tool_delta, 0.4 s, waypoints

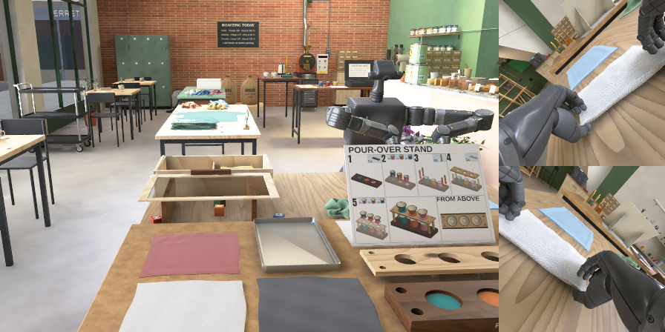R 726 565 1978, 1 97 -25, 11 -25 -96, 26, tips 15 26 124, 21 67 125, 4 68 125, -13 68 121, -28 70 109. L 931 565 1981, 0 97 -26, 9 26 96, 27, tips 15 -26 124, 21 -67 125, 4 -68 125, -12 -68 121, -27 -70 109. Base. Camera 1391, 0 26 97, 100 0 0

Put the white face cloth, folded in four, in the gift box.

R489518439517502499510t500495500i500505500m500505500r500505500l500505500 L505479445483504521510t500505500i500495500m500495500r500495500l500495500 B500500500
